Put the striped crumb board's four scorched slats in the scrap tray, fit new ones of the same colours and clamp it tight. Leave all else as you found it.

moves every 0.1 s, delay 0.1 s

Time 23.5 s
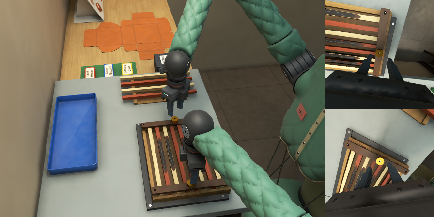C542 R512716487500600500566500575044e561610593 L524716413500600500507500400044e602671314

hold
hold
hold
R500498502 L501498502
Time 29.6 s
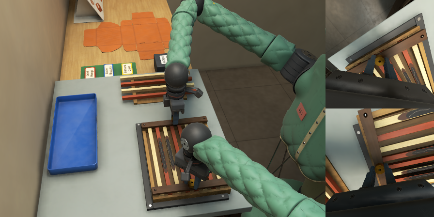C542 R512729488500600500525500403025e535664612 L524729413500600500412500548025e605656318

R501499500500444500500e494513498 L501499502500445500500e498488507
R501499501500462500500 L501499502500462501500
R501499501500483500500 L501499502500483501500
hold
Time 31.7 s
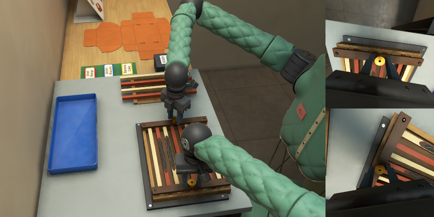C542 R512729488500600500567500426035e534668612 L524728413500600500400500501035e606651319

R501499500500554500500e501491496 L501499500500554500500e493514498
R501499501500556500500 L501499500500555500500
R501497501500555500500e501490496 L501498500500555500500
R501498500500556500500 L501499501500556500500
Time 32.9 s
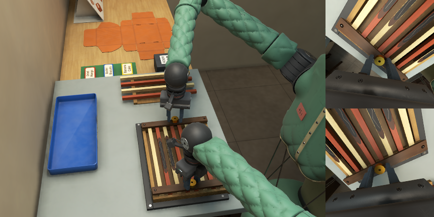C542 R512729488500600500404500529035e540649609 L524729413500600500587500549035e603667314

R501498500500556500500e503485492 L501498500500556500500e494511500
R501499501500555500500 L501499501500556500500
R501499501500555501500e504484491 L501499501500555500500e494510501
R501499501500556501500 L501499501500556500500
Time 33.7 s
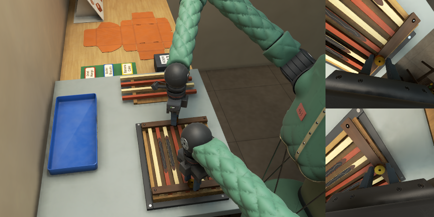C542 R512729488500600500531500595035e546634604 L524729413500600500548500412035e601674313

R501498501500555500500e506479484 L500499500500556501500e495509501
R501499501500554500500 L501499501500554500500
R501498501500554500500 L501498502499553500500
R501499501500541500480 L501499501499540500480e495508501
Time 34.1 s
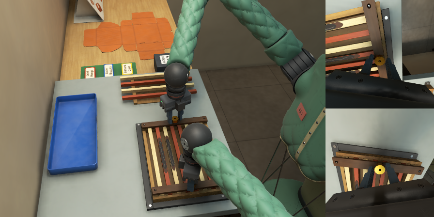C542 R512729488500600500595500531035e552621596 L524729413500600500457500410035e600679313

R501499501500519500500 L501498501500519500500
L501498501500505500500
hold
hold
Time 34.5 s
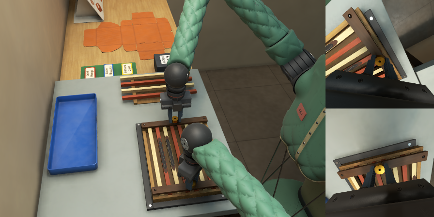C542 R512729488500600500599500514025e553619595 L524729413500600500442500419025e600679313

hold
R501498501500488500500 L501498501500487500500
R501498501500466500500e488518506 L501498501500466500500e497496503
R500498501500450500500 L500498501500452500500
R500498501500447500500 L500498501500448500500e498495502
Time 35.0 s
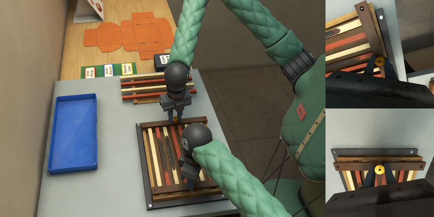C542 R512729488500600500589500546025e552622597 L524729413500600500472500404025e600678313

R501498501500445500500 L501498501500446500500
R501498501500445500500e486525508 L501498501500446500500e498493503
R501498501500446500500 L501498501500447500500
R501498500500445500500e487524506 L501498501500446500500e497493503
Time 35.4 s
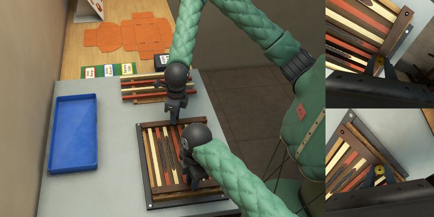C542 R512729488500600500526500597025e547633603 L524729413500600500550500413025e601675313

R501498500500445500500 L501498501500445500500
R501498500500446500500e489521504 L501498501500447500500e498493503
R501498500500446500500 L501498501500447500500
R501498500500445500500e490520502 L501498501500446500500e497493503
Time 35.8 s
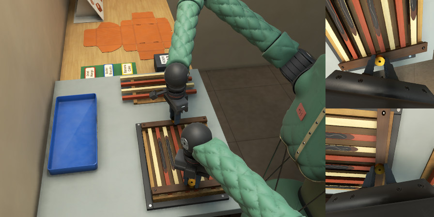C542 R512729488500600500446500584025e543641607 L524729413500600500597500478025e602671314

R501498500500445500500 L501498501500446500500
R501498500500446500500e490519501 L501498501500446500500e498492504
R501498500500445500500 L501498501500446500500
R501498500500446500500e491517500 L501498501500447500500e498492504
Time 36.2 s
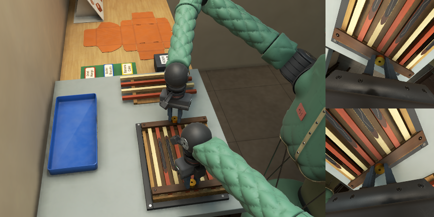C542 R512729488500600500402500518025e540649609 L524729413500600500583500556025e603667314

R501498500500445500500 L501498501500446500500
R502498500500445500500e492516499 L502498501500446500500e498492504
R502498500500445500500 L501498501500446500500
R502498500500446500500e493515498 L501498501500447500500e498491504
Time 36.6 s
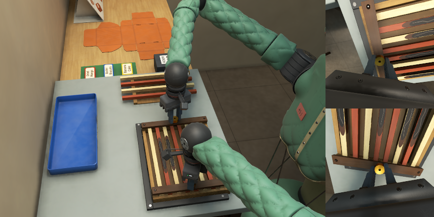C542 R512729488500600500421500439025e538656611 L524728413500600500516500599025e604663315

R501498500500446500500 L501498501500447500500
R501498500500445500500e493515498 L501498501500446500500e498491505
R501498500500445500500 L501498501500446500500
R501498500500447500500e493514497 L501498501500447500500e498490506
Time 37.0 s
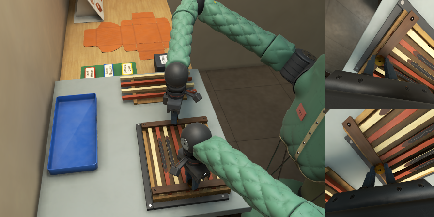C542 R512729488500600500502500400025e536663612 L524728413500600500431500573025e605657317

R501498500500446500500 L501498501500447500500
R501498500500446500500e494512497 L501498501500447500500
R501498500500445500500 L501498501500446500500
R501498500500453500500 L501498501500454500500e497489507
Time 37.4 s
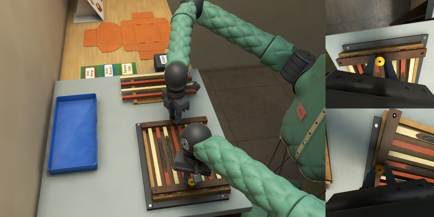C542 R512729488500600500568500426025e535667612 L524728413500600500400500510025e606653318

R501498500500473500500 L501498501500473500500
hold
hold
R501498500500500500510 L501498501500501500510
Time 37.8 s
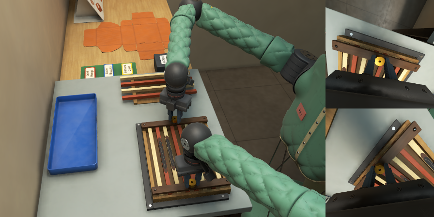C542 R512729488500600500589500453025e534670612 L524728413500600500403500476025e606649320

hold
hold
hold
R501499501500501500500
R501500501500517500500e499497497 L501499500500517500500
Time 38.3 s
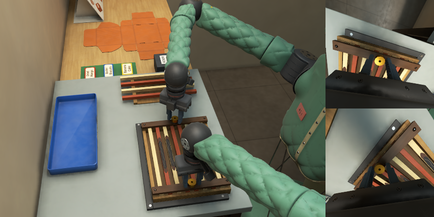C542 R512728488500600500589500453035e534670612 L524728413500600500403500477035e606649320

R501499501500539500500 L501499500500540500500
R501498500500552501500e501490496 L501499500500552500500
R501499500500556500500 L501499500500555500500e493515498
R501498500500556500500 L501498500500555501500
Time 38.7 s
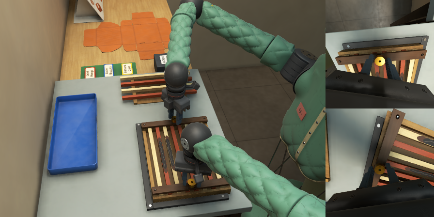C542 R512729488500600500547500411035e535665612 L524728413500600500407500536035e605655318

R501498500500555500500e500491496 L501498501500555501500e493514498
R501499500500555500500 L501499501500555500500
R501499501500556500500e501489496 L501499501500556500500e492514500
R501499501500555500500 L500499500500556500500
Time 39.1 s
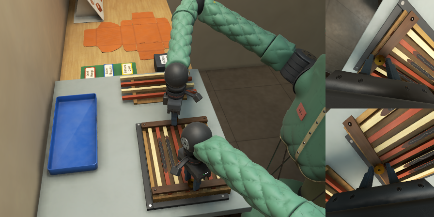C542 R512729488500600500475500403035e536661611 L524728413500600500455500589035e604659316

R501498501500555500500e502489495 L501498500500555500500e493512499
R501498501500556500500 L501499501500556500500
R501498500500555501500e502488494 L501499501500555501500e494512500
R501499500500555501500 L501499501500555501500
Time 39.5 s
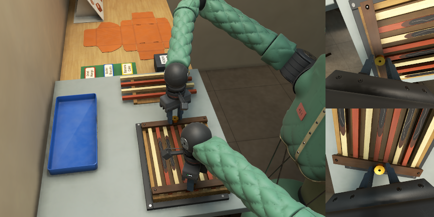C542 R512729488500600500411500455035e538655610 L524728413500600500538500593035e603664315

R501498501500556500500e502487494 L501498500500555500500e494512500
R501498501499555500500 L501498500500555500500
R501499500500555500500e503486492 L501498501500555500500e493511499
R501500500500555500500 L501499501500555500500
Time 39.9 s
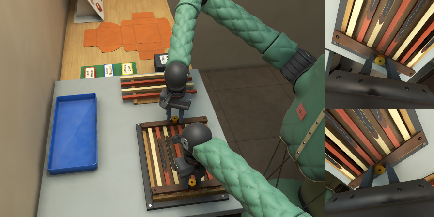C542 R512728488500600500407500537035e540648609 L524728413500600500594500533035e603668314

R500498500500556500500e504484491 L500498501500557500500e493510500
R501498501500556500500 L501499500500556500500
R501498501500555501500e504483489 L501499501500555500500e494509501
R501499501500555500500 L501499501500555500500
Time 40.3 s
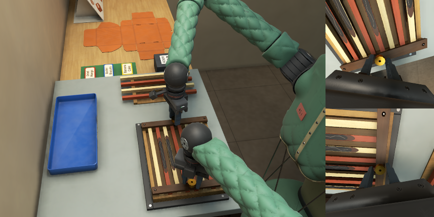C542 R512729488500600500467500594035e543641606 L524728413500600500587500451035e602673313

R501498501500555500500e505482487 L501498501500555500500e494509501
R501498501500555500500 L501499501500555500500
R501498500500555500500e506480485 L501499501499555501500e494509501
R500499500500555500500 L501499501500555501500
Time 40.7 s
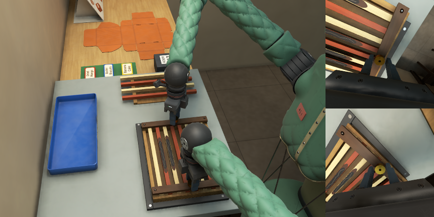C542 R512729488500600500557500582035e548629601 L524729413500600500512500401035e601677313

R501498501500553500480e507479482 L501498501500554500480e495509501
R501498501500538500500 L500499500500538500500
R501498501500518500500 L500498501500518500500
hold
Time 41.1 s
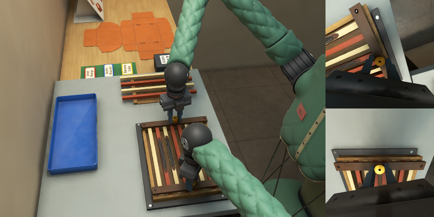C542 R512729488500600500595500533025e552622597 L524728413500600501450500413033e600679313

L501498501499499500500
R501499501500485500500 L501498501499485500500
R501499501500462500500 L501498501500462500500e497496503
R501499501500448500500 L501498501500449500500
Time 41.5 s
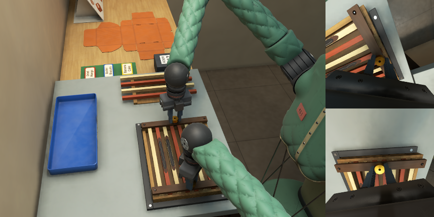C542 R512729488500600500593500538025e551623598 L524728413500600500455500410025e600679313

R501499501500445500500e484527509 L501498501500445500500e498493503
R501499501500444500500 L501498501500444500500
R501499501500444500500e486526507 L501498501500444500500e497493504
R500499500500445500500 L501498501500445500500
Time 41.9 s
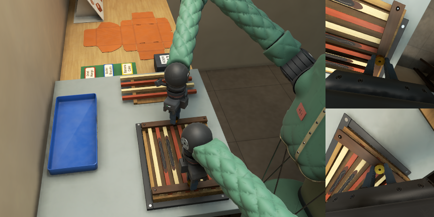C542 R512729488500600500536500593025e546633603 L524728413500600500534500406025e601675313

R500499500500445500500e488523504 L501498501500446500500e497493503
R501499500500443500500 L501498501500444500500
R501499500500444500500e489522503 L501498501500444500500e497493503
R501499500500445500500 L501498501500445500500
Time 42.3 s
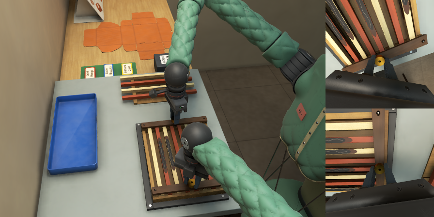C542 R512729488500600500454500589025e543642607 L524728413500600500593500463025e602672314

R501499500500445500500e490520501 L501498501501445500500e498492504
R501499500500444500500 L501498501501444500500
R501499499500445500500e491518500 L501498501500445500500e497492503
R501499499500445500500 L501498501500445500500
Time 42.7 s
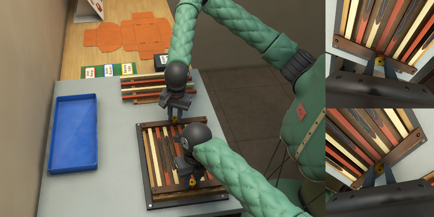C542 R512728488500600500401500514025e539651610 L524728413500600500584500554025e603666315

R502499499500445500500e491518499 L501498501501445500500e498492504
R502499499500445500500 L501498501501445500500
R502499499500445500500e492516499 L501498501500445500500e498492504
R502499500500444500500 L501498501500444500500
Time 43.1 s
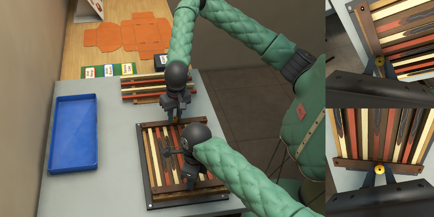C542 R512728488500600500424500435025e537658611 L524728413500600500515500599025e604662316

R502499500500445500500e493516499 L501498501500445501500e498491505
R501499500500445500500 L501498501500446501500
R501499500500444500500e493515498 L501498501500445500500e498489506
R501499500500443500500 L501498501500444500500
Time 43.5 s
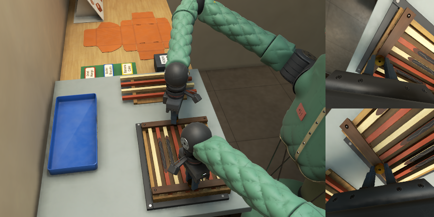C542 R512728488500600500499500400025e535664612 L524728413500600500436500577025e605657317

R502499500500445500500e494514498 L501498501500445501500e498489506
R501499500500445500500 L501498501500444500500
R501499500500444500500e494513498 L501498501500444500500e498488507
R501499501500459500500 L501498501500459500500
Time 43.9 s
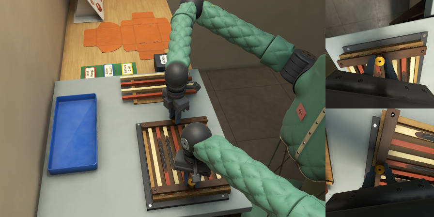C542 R512728488500600500566500425025e534668612 L524728413500600500401500514025e606653318

R501499501500481500500 L501498501500481500500
hold
hold
R501499501500500500510 L501498501500500500510
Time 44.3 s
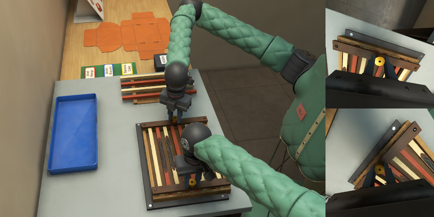C542 R512728488500600500589500454025e534670612 L524728413500600500403500477025e606650320

hold
hold
hold
R501498500500505500500 L501499500500506501500
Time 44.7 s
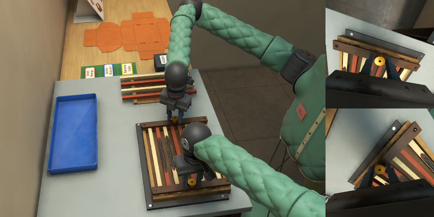C542 R512728488500600500589500454035e534670612 L524728413500600500403500477035e606650320

R501498500500526500500 L501499500500526501500
R501499500500546500500e500492497 L501499500500545500500e492513498
R501499500500553500500 L500499500500553500500
R501498501500556500500e501490496 L501498501500556500500e492514498
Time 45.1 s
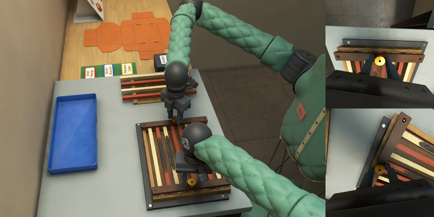C542 R512729488500600500567500425035e534668612 L524728413500600500401500513035e606653318

R501499501500555500500 L501499501500555500500
R501498500500555500500e501490495 L501499500499555500500e493514499
R501498500500556500500 L501499500500556500500
R501498501500556500500e502489495 L501498501500556500500e493513498
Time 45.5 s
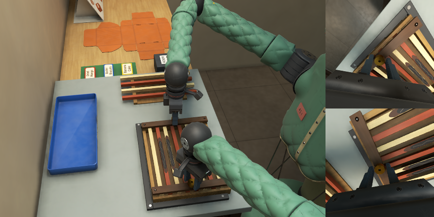C542 R512728488500600500489500401035e536662611 L524728413500600500444500583035e604658317

R501499501500556500500 L501498501500556501500
R501499500500555501500e501489495 L501499501500555501500e494512499
R501499500500554500500 L501499500500554500500
R501498500500556500500e502487494 L501498500500556500500e493512500
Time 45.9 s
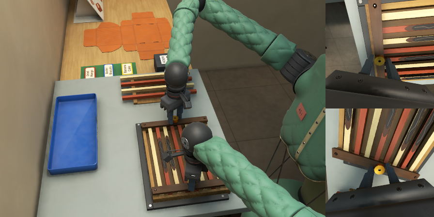C542 R512729488500600500418500442035e537657611 L524728413500600500525500597035e604663315

R501499501500557500500 L501499500500556500500
R501498501500556501500e503486494 L501499501500556500500e493511500
R501498501500555500500 L501499501500555500500
R501498501500556500500e503485492 L501498501500556500500e494511501
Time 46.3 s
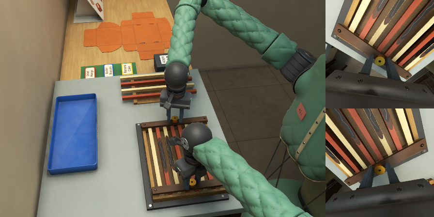C542 R512728488500600500406500534035e540648609 L524728413500600500594500535035e602669314

R500500500500555500500 L501499500500555500500
R501498500500555501500e504484491 L501498501500556500500e494510501
R501498501500555500500 L501499501500556500500
R501498501500554500500e504483490 L501498501500554501500e494510501
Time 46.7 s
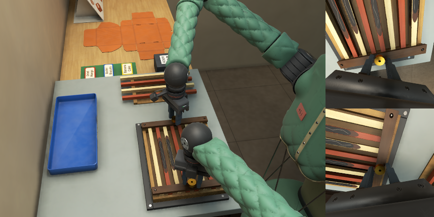C542 R512728488500600500463500593035e543641606 L524728413500600500588500453035e602673313

R501499501500556500500 L500499501500556500500
R501498500500555500500e505482487 L500499501500555500500e494509501
R501499500500556500500 L501499501500556500500
R501498501500555501500e506480485 L501498500499555500500e495509501
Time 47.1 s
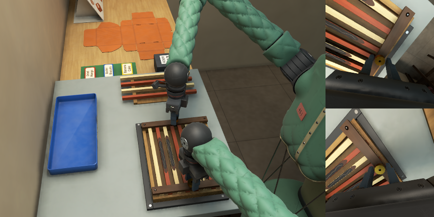C542 R512728488500600500545500589035e547631602 L524728413500600501524500403035e601676313

R501498501500556500500 L501499501499556500500
R501498501500550500480e506481483 L501498501500550500480e495509501
R500499501500530500500 L501499501500530500500
hold
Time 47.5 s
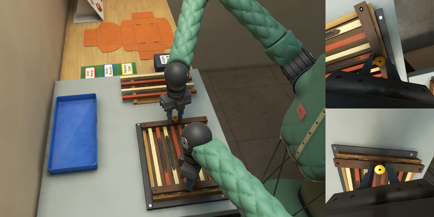C542 R512728488500600500593500538035e551623598 L524728413500600500454500411035e600679313

R501499501500501500500 L501499501500501500500
R501499501500495500500 L501499501500495500500
R501499501500475500500 L501499501500475500500
R501499501500456500500e486523508 L501499501500456500500e498495502
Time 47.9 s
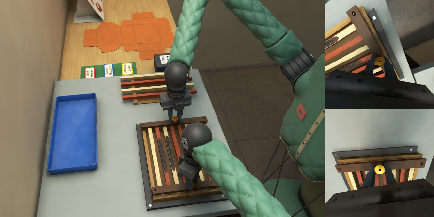C542 R512728488500600500592500538025e550625599 L524728413500600500455500411025e600679313

R501499501500448500500 L501499501500448500500
R501499501500444500500 L501499501500445500500e498493503
R501499501500444500500 L501499501500445500500
R501499501500445500500e487524506 L501499501500444500500e498494503
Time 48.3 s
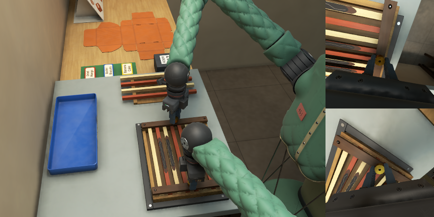C542 R512728488500600500547500588025e547632603 L524728413500600500521500402025e601676313

R500499500500445500500 L501499501500444500500
R500499500500445500500e488522503 L501499501500446500500e498494503
R500499500500445500500 L501499501500445500500
R501499500500445500500e489520502 L501499501500445500500e498493503
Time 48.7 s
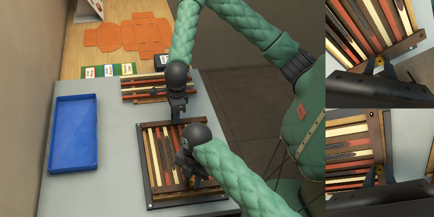C542 R512728488500600500465500593025e543641607 L524728413500600500588500452025e602672314

R501499500500445500500 L501499501500444500500
R501499500500445500500e490520501 L501499501500445500500e498492504
R501499500500445500500 L501499501500445500500
R501499500500445500500e491518500 L501499501500445500500e497493504
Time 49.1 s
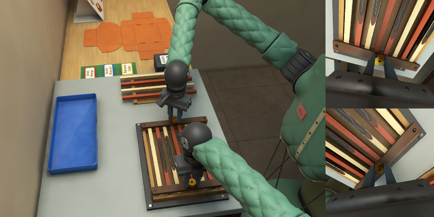C542 R512728488500600500404500526025e539651610 L524728413500600500590500543025e603667314

R501499500500444500500 L501499501500444500500
R501499500500444500500e492517500 L501499501500444500500e498491504
R501499500500444500500 L501499501500444500500
R502499500500444500500e493516499 L501499501500444500500e497491505
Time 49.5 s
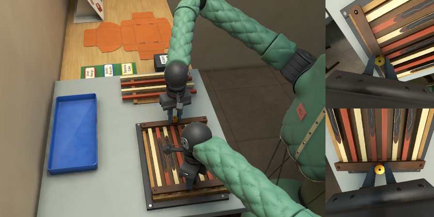C542 R512728488500600500416500446025e537658611 L524728413500600500528500596025e604663315

R502499500500444500500 L501499501500444500500
R502499500500444500500e493515499 L501499501500444500500e498490505
R502499500500443500500 L501499501500443500500
R502499500500445500500e494515498 L501499501500445500500e497490506
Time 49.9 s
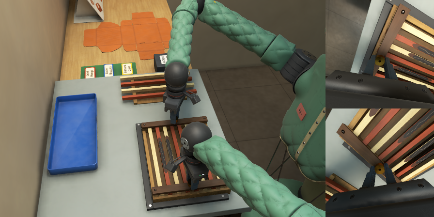C542 R512728488500600500476500403025e536662612 L524728413500600500455500589025e604659316

R501499500500444500500 L501499501500444500500
R501499500500444500500e494514498 L501499501500444500500e498489506
R501499500500444500500 L501499501500444500500
R501499500500448500500e495511498 L501499501500448500500
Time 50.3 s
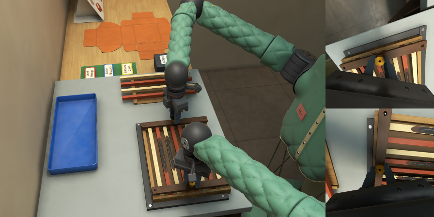C542 R512728488500600500556500417025e534667612 L524728413500600500404500527025e606653318

R501499501500467500500 L501499501500467500500
L501499501500489500500
R501499501500498500500
hold
